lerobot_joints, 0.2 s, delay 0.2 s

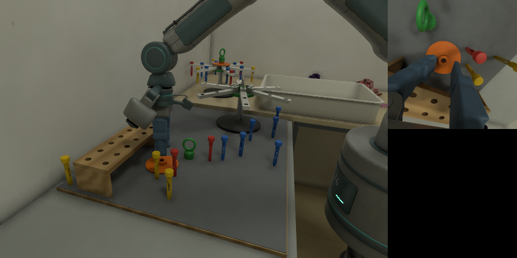R joints -4 48 81 8 51 -7, 672 73 70, -1 10 -99, -11 99 10, 35. Torso joints 142. Base. Camera 485 648 409, 15 -90 -41, -98 -18 3
{"j1.pos": -4.2, "j2.pos": 48.3, "j3.pos": 81.2, "j4.pos": 7.7, "j5.pos": 50.9, "j6.pos": -7.0, "grip.pos": 39, "t1.pos": 141.6, "forward.pos": 0.0, "left.pos": 0.0, "turn_left.pos": 0.0}

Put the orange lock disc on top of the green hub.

{"j1.pos": -4.3, "j2.pos": 48.9, "j3.pos": 80.9, "j4.pos": 7.7, "j5.pos": 50.7, "j6.pos": -7.0, "grip.pos": 39, "t1.pos": 141.6, "forward.pos": 0.0, "left.pos": -0.1, "turn_left.pos": 0.0}
